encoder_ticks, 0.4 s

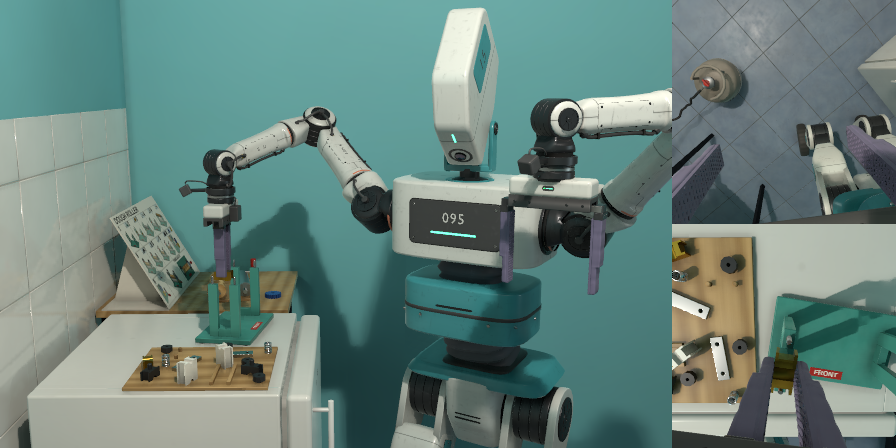R joints 33 135 -47 111 -57 74 52, 230 -557 180, 1 0 -100, -91 -41 0, 21. L joints -12 137 35 111 -42 88 -140, 353 263 299, 0 0 -100, 0 -100 0, 128. Torso joints 355. Base. Camera 1494 613 607, -82 -55 -18, -55 83 -1
2421,3579,1513,3310,1401,2887,2639,21,1916,3605,2451,3307,1576,3044,449,128,355,0,0,2048

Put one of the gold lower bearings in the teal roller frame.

2419,3577,1504,3316,1395,2874,2653,0,1915,3606,2451,3306,1576,3044,449,128,354,0,0,2048
